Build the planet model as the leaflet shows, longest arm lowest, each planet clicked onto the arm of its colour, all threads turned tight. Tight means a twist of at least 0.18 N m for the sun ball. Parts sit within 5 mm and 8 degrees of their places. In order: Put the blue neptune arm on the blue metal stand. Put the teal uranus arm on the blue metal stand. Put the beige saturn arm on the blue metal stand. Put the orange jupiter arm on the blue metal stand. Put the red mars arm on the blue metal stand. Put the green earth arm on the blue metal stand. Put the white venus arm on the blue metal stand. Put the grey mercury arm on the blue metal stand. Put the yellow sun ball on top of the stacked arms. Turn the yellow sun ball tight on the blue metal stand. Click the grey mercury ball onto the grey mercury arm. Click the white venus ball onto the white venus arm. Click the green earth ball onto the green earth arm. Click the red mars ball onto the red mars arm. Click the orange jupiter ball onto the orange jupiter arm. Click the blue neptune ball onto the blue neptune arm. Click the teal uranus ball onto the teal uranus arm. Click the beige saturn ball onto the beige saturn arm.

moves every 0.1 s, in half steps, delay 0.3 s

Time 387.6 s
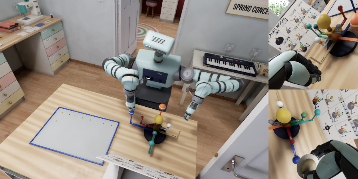C543 R507667399495580560507560421026t512519605i521557605m506558606e475641453 L592692398500600500555500583000t513465604i520458605m505459605e674660445

B511528565
B511526561
B509521551
B507515537
B504509520
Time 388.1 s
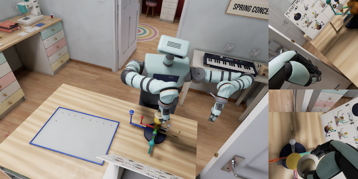C543 R550667381482579558524561424026t513519605i521557605m506558606e505641427 L632693399500600500536500593000t513465604i520458605m505459605e701660463

hold
hold
hold
hold
hold
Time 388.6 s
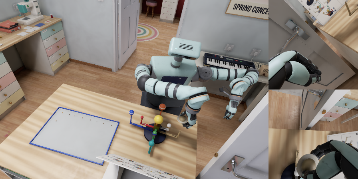C543 R573667376475580555533561427026t513519605i521557605m506558606e523641416 L653693403500600500525500597000t513465604i520458605m505459605e714660474

hold
hold
R494496503
hold
hold
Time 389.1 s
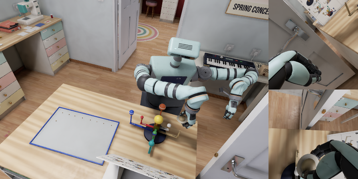C543 R573667376475580555533561427026t513519605i521557605m506558606e523641416 L653693403500600500525500597000t513465604i520458605m505459605e714660474

R500520502
R500546502500498500500
R498566502
R496576503
R498564502
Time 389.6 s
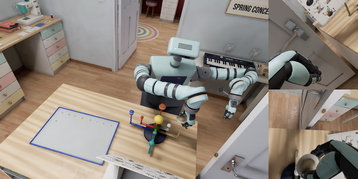C543 R573669376475580555533560427026t513519604i521557605m506558606e523643416 L652692403500600500525500597000t513465604i520458605m505459605e714660474

R498544502
R499522504
hold
hold
hold
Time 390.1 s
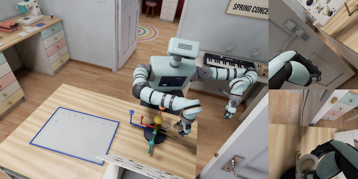C543 R573686376475580555533561428026t513519604i521557605m506558606e517653412 L652692403500600500525500597000t513465604i520458605m505459605e714660474

R511498504500498500500
R524498508500498502500
R526498510500498502500
R520498511500498502500
R509500509
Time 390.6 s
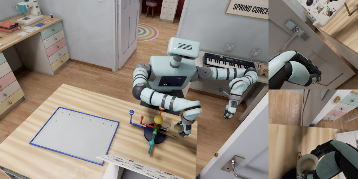C543 R575687377474579555534561428026t513519604i521557605m506558606e518654412 L652692403500600500525500597000t513465604i520458605m505459605e714660474

R501502504
R498504502
R498504502t502514497m499492497
hold
R496500503
